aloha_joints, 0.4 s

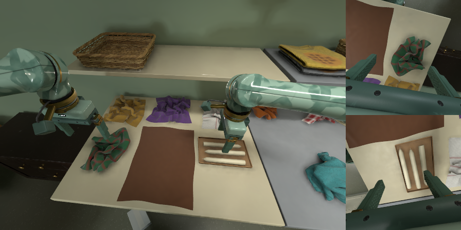R joints 93 38 -95 111 118 -103 15, 430 -145 1000, 0 0 -100, 100 0 0, 84. L joints 106 71 -97 129 130 -110 93, 361 297 1065, 1 0 -100, 1 100 0, 110. Torso joints 369. Base. Head 6 46. Camera 136 8 1407, 69 7 -72, 10 -100 0
[1.856, 1.235, -1.692, 2.258, 2.263, -1.913, 1.629, 1.00, 1.632, 0.661, -1.657, 1.930, 2.064, -1.789, 0.256, 0.76, 0.369, 0.000, 0.000, 0.000, 0.098, 0.800]

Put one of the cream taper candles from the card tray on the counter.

[1.855, 1.235, -1.692, 2.258, 2.262, -1.913, 1.629, 1.00, 1.520, 0.656, -1.646, 1.791, 1.955, -1.733, 0.106, 0.60, 0.369, 0.000, 0.000, 0.000, 0.098, 0.801]
